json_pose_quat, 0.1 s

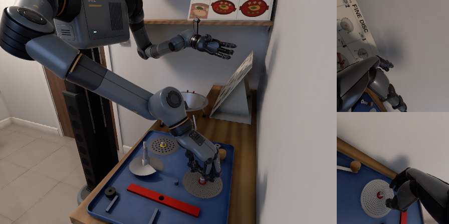R 667 -230 63, -2 0 -100, 100 -1 -2, 30, tips 17 23 123, 26 70 125, 6 71 124, -13 40 67. L 553 180 354, 58 -79 17, -77 -48 42, 96, tips 17 13 122, 29 -106 123, 6 -107 125, -18 -107 121. Base. Camera 810 -637 467, -47 76 -45, 85 52 -1
{"right": {"position": [0.667, -0.230, 0.063], "rotation": [0.008, -0.709, -0.705, 0.004], "gripper": 0.030, "thumb": [0.017, 0.023, 0.123], "index": [0.026, 0.070, 0.125], "middle": [0.006, 0.071, 0.124], "ring": [-0.013, 0.040, 0.067]}, "left": {"position": [0.553, 0.180, 0.354], "rotation": [0.486, 0.623, -0.159, 0.592], "gripper": 0.096, "thumb": [0.017, 0.013, 0.122], "index": [0.029, -0.106, 0.123], "middle": [0.006, -0.107, 0.125], "ring": [-0.018, -0.107, 0.121]}, "base": [0.000, 0.000, 0.000]}

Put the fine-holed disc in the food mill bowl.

{"right": {"position": [0.667, -0.229, 0.062], "rotation": [0.008, -0.709, -0.705, 0.003], "gripper": 0.031, "thumb": [0.017, 0.023, 0.124]}}
